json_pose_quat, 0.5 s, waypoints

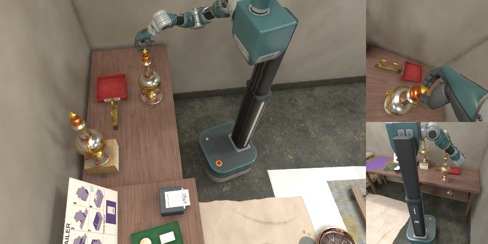R 473 -307 1131, 1 1 -100, 81 -58 0, 22, tips 15 27 124, 24 64 125, 6 64 125, -10 43 56, -22 42 51. Base. Camera 668 761 2165, -19 -48 -86, -93 36 0
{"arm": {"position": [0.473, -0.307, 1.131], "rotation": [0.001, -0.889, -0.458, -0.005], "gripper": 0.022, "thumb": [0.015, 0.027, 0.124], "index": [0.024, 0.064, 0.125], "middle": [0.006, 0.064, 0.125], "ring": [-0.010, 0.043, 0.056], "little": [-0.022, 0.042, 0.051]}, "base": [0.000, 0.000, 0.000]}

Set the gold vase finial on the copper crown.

{"arm": {"position": [0.472, -0.307, 1.131], "rotation": [0.001, -0.923, -0.386, 0.002], "gripper": 0.031, "thumb": [0.015, 0.022, 0.124], "index": [0.024, 0.069, 0.125], "middle": [0.007, 0.069, 0.125], "ring": [-0.011, 0.043, 0.056], "little": [-0.021, 0.041, 0.051]}}
